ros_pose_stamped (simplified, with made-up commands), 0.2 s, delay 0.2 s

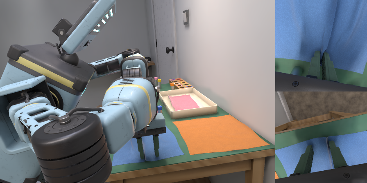R 401 -256 816, 1 0 -100, -100 1 -1, 36. L 388 -51 813, 0 0 -100, -100 2 0, 7. Base. Camera 347 -805 1178, 7 96 -27, 99 -10 -11
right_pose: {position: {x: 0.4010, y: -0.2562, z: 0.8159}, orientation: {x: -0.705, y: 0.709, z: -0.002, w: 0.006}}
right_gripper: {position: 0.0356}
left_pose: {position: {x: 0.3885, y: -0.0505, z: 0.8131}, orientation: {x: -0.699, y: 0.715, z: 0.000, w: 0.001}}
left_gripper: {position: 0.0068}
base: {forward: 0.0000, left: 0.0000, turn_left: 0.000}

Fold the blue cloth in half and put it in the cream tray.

right_pose: {position: {x: 0.4007, y: -0.2561, z: 0.8084}, orientation: {x: -0.705, y: 0.709, z: -0.003, w: 0.004}}
left_pose: {position: {x: 0.3894, y: -0.0496, z: 0.8091}, orientation: {x: -0.700, y: 0.715, z: 0.001, w: 0.002}}
left_gripper: {position: 0.0064}
base: {forward: 0.0000, left: 0.0003, turn_left: 0.000}
